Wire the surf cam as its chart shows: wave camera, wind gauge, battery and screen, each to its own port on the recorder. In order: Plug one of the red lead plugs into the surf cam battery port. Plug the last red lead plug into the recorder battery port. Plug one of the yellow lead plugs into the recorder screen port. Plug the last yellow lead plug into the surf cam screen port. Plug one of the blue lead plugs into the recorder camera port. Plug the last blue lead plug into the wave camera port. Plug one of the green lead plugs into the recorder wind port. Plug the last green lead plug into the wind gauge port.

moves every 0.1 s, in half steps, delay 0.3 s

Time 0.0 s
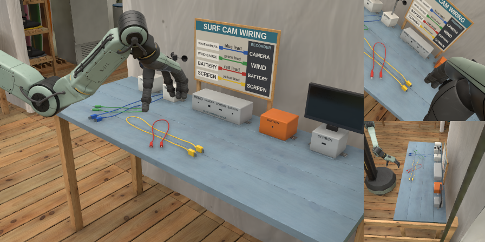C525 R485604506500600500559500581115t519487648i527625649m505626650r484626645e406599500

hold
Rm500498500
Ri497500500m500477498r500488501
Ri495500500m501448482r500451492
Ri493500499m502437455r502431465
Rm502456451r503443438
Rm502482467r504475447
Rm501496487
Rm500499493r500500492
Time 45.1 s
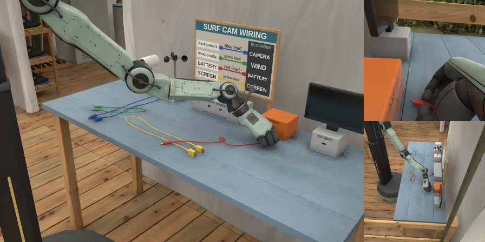C525 R587675570544587524548500412000t522542629i525567631m508552589r486548580e463605564

Rt500504498i501496498m500500496r500500497
Rm500500496r500500497
Rm500500496r500500497
Rm500500496r500501497
hold
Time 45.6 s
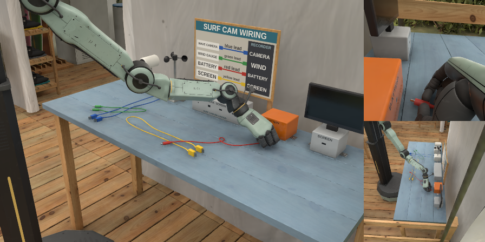C525 R587675570544587524548500412000t523542628i525567631m508552584r486548575e463605564

R498498499m500500496r500501497
R494492495
R489484486m500501498r500501497
R482472478
R475464474500498500500
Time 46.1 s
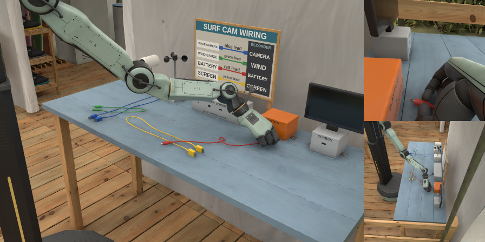C525 R587675570544587524548500412000t523542628i525567631m508552578r486550571e463606564

R473460478501490498500i501494497m500501499r500501499
R476462486500480500500t501506497i501493496
R479472496499472502500t501507497i501492496
R489486508496470503500t501509496i502492495
R504502520496474504500i502491495
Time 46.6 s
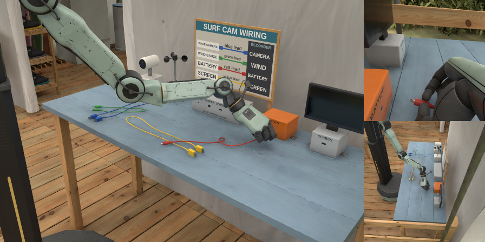C525 R581667565543586525551500414000t523542628i525567631m508554576r486551568e453614560

R515510528498484504500
R523510529499492502500t501507497i501492496
R522508527t501508496i501492495
R517504520t501510495i502491494
R508500511t501509496i502491495
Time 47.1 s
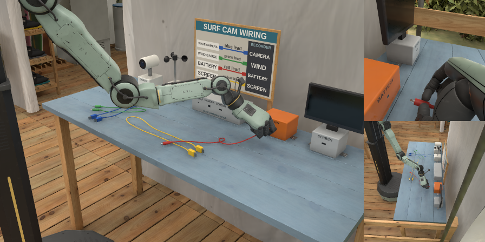C525 R580664568534588532569500428000t523542628i525567631m508554575r486551567e451616557

Rt500506497i501494496
Rt500504498i499496497
R501500498
hold
hold
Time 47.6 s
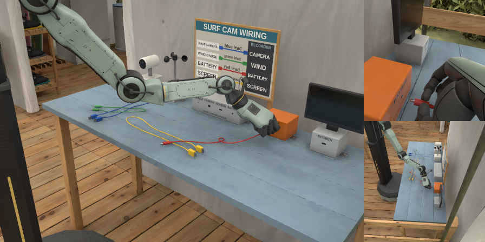C525 R584665573533589532570500428000t523542629i526567631m508554575r486551567e456613559

R507498508499498502500
R513498513496496504500
R513498513i501495498
R510500512
R507500508
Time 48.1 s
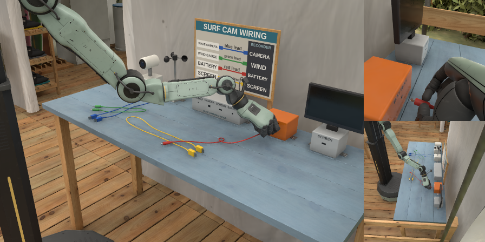C525 R584665573533589532570500429000t523542628i525567630m508554575r486551567e457612559

R505498507
R505496507
R505498507
Ri501495497
Rt501506498i501494497
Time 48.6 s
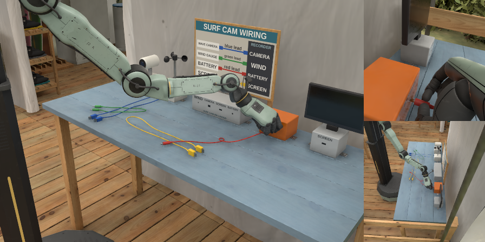C525 R587665576531590531571500430000t523542628i525567631m508554575r486551567e461608561

R501500503t501507497i501493496
Rt502508496i502492495
R501500503t502509496i502491495
Rt502510495i502490494
hold
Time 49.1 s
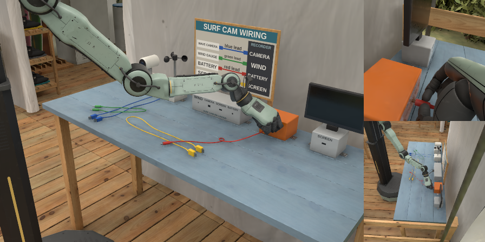C525 R588665577531590531571500430000t522542628i525567631m508554575r486551567e461607562

Rt503515493i503486492
R502500505t503517492i503484491
R504498506
R504498509i503483490
R505498512i503483489
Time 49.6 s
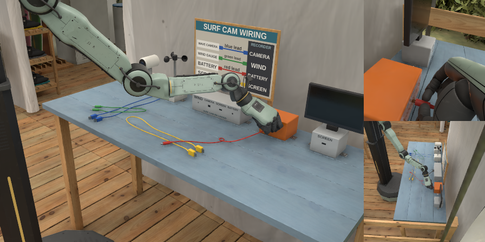C525 R588665577531590531571500430000t522542628i525567631m508554575r486551567e461607562

R507498513
R507498513
R507498513
R507498513
R507498513
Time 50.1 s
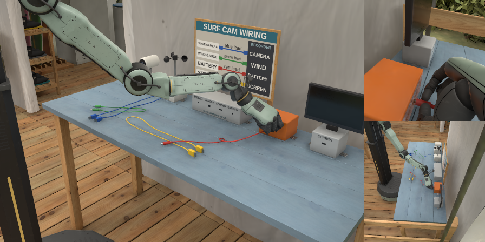C525 R588665578531590531571500429000t521543628i525568632m508554575r486551567e462606562

hold
hold
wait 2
R506498514
R505498516t506515492
R505498516
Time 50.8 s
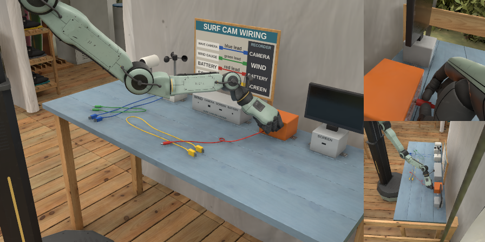C525 R588665578531590531571500429000t520543628i525568632m508554575r486551567e463606563

R508498515
R509498513
hold
R505496513
hold
